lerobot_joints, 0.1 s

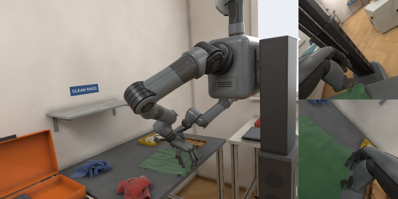R joints 28 41 -82 109 -6 -64 84, 426 -27 49, 0 -1 -100, 98 21 0, 36, tips 17 20 123, 26 73 124, 6 73 125, -15 73 121. L joints 32 63 -78 123 92 -74 -105, 225 170 55, -11 -4 -99, 95 30 -12, 26, tips 17 -25 123, 25 -68 124, 6 -68 124, -15 -68 121. Torso joints 794. Base. Camera -297 927 502, 69 -71 -13, -72 -69 -8
{"right_j1.pos": 27.6, "right_j2.pos": 40.7, "right_j3.pos": -82.2, "right_j4.pos": 108.9, "right_j5.pos": -5.8, "right_j6.pos": -64.0, "right_j7.pos": 83.5, "right_grip.pos": 38, "right_thumb_x.pos": 16.5, "right_thumb_y.pos": 20.2, "right_thumb_z.pos": 123.1, "right_index_x.pos": 25.9, "right_index_y.pos": 73.0, "right_index_z.pos": 124.2, "right_middle_x.pos": 5.6, "right_middle_y.pos": 73.1, "right_middle_z.pos": 124.5, "right_ring_x.pos": -14.9, "right_ring_y.pos": 72.9, "right_ring_z.pos": 120.7, "left_j1.pos": 32.4, "left_j2.pos": 63.3, "left_j3.pos": -77.6, "left_j4.pos": 122.9, "left_j5.pos": 92.0, "left_j6.pos": -74.1, "left_j7.pos": -104.9, "left_grip.pos": 27, "left_thumb_x.pos": 16.5, "left_thumb_y.pos": -25.5, "left_thumb_z.pos": 123.4, "left_index_x.pos": 25.5, "left_index_y.pos": -68.3, "left_index_z.pos": 124.2, "left_middle_x.pos": 5.6, "left_middle_y.pos": -68.2, "left_middle_z.pos": 124.4, "left_ring_x.pos": -14.5, "left_ring_y.pos": -68.4, "left_ring_z.pos": 120.8, "t1.pos": 794.0, "forward.pos": 0.0, "left.pos": 0.0, "turn_left.pos": 0.0}

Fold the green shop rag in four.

{"right_j1.pos": 27.6, "right_j2.pos": 40.7, "right_j3.pos": -82.2, "right_j4.pos": 108.9, "right_j5.pos": -5.9, "right_j6.pos": -64.0, "right_j7.pos": 83.5, "right_grip.pos": 38, "right_thumb_x.pos": 16.6, "right_thumb_y.pos": 20.0, "right_thumb_z.pos": 123.1, "right_index_x.pos": 26.3, "right_index_y.pos": 73.0, "right_index_z.pos": 124.2, "right_middle_x.pos": 5.6, "right_middle_y.pos": 73.5, "right_middle_z.pos": 124.5, "right_ring_x.pos": -15.3, "right_ring_y.pos": 72.9, "right_ring_z.pos": 120.7, "left_j1.pos": 31.4, "left_j2.pos": 66.1, "left_j3.pos": -75.1, "left_j4.pos": 123.6, "left_j5.pos": 93.9, "left_j6.pos": -70.8, "left_j7.pos": -102.4, "left_grip.pos": 37, "left_thumb_x.pos": 16.6, "left_thumb_y.pos": -20.5, "left_thumb_z.pos": 123.3, "left_index_x.pos": 26.3, "left_index_y.pos": -72.7, "left_index_z.pos": 124.3, "left_middle_x.pos": 5.6, "left_middle_y.pos": -72.9, "left_middle_z.pos": 124.3, "left_ring_x.pos": -15.3, "left_ring_y.pos": -73.2, "left_ring_z.pos": 120.8, "t1.pos": 794.0, "forward.pos": 0.0, "left.pos": 0.0, "turn_left.pos": 0.0}
